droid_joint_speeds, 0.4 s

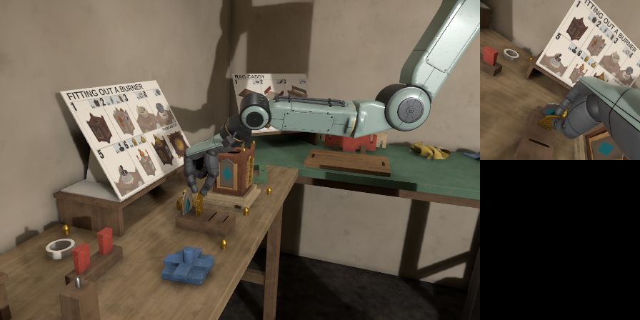R joints -12 19 75 -21 -56 33, 721 88 106, 9 -2 -100, 96 -26 9, 0, tips 20 43 147, 22 69 149, 8 52 88, -13 49 79. Torso joints 780. Base. Camera 442 909 455, 19 -94 -30, -98 -21 2

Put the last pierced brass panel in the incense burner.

[0.00, 0.00, -0.03, -0.01, 0.03, 0.01, 0.96, -0.003, -0.025, 0.007, -0.003, 0.024, 0.007, -0.001, 0.000, 0.006, 0.000, 0.000, 0.007, 0.000, 0.000, 0.000, 0.000]
